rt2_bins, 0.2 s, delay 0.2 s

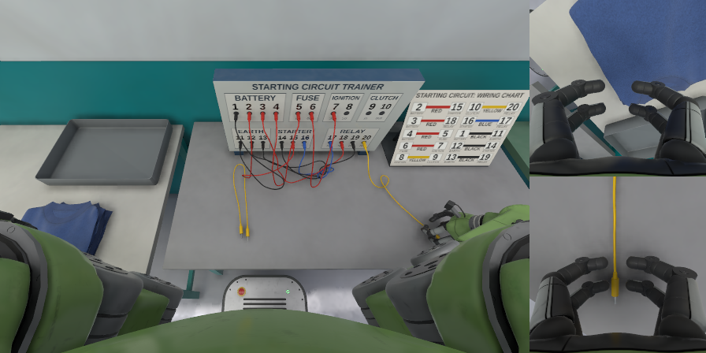R 327 -592 832, 24 20 -95, 63 -77 0, 22, tips 19 -19 131, 18 19 131, -18 19 130, -18 -20 131. L 247 642 978, 7 -3 -100, 44 90 0, 33, tips 18 25 131, 18 -24 131, -18 -24 131, -18 24 131. Base. Head 0 60. Camera 98 0 1596, 50 0 -87, 0 -100 0

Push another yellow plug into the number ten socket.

0 128 128 143 128 128 128 192 128 124 128 128 133 128 128 133 129 128 125 128 128 128 128 128 128 128 189 128 128 128 128 128 128 128 128 128 128 128 128 128 128 128 128 128
